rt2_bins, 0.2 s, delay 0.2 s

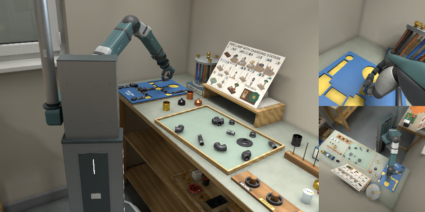R 604 -414 74, 28 18 -94, 42 -91 -5, 13, tips 15 27 124, 15 66 125, 7 45 63. Base. Camera -1307 -174 743, 91 -10 -41, -9 -100 3

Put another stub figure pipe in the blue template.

0 128 128 117 128 128 128 255 129 128 127 128 128 128 128 128 128 128 128 128
